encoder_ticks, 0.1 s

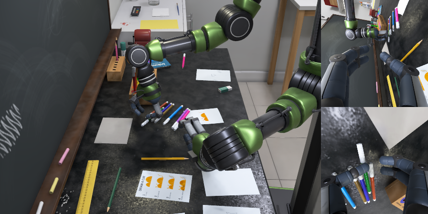R joints -23 24 59 20 -101 50, 549 -6 13, 21 -11 -97, 87 -43 24, 19, tips 0 -18 129, 12 17 131, -12 18 131. L joints 49 -12 106 40 -109 -100, 376 263 157, 46 -87 -15, -13 10 -99, 22, tips 0 20 146, 12 -19 147, -12 -18 146. Torso joints 657. Base. Camera 326 1044 734, 13 -83 -54, -99 -14 -2
1783,2325,2721,2275,903,2618,19,0,-18,129,12,17,131,-12,18,131,2602,1914,3251,2498,806,907,22,0,20,146,12,-19,147,-12,-18,146,657,0,0,2048

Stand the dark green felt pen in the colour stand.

1785,2334,2717,2292,885,2620,23,0,-22,132,12,18,131,-12,18,130,2603,1914,3252,2498,805,907,22,0,19,146,12,-19,147,-12,-19,146,657,0,0,2048
